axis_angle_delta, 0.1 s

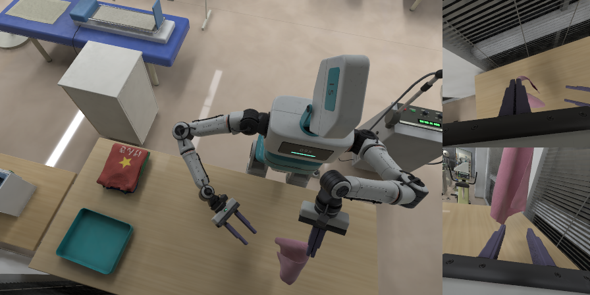R 485 -152 971, 51 83 -22, 86 -50 11, 51. L 534 18 1246, 59 5 -81, -16 -97 -17, 2. Base. Camera 664 -266 2100, -45 -7 -89, -20 98 2

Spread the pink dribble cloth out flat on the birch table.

right position: 0.1 0.3 -0.4; rotation: 0.92 -0.01 -0.40 3.8
left position: 0.0 -0.9 0.1; rotation: -0.01 0.01 1.00 6.2; gripper: 0.0
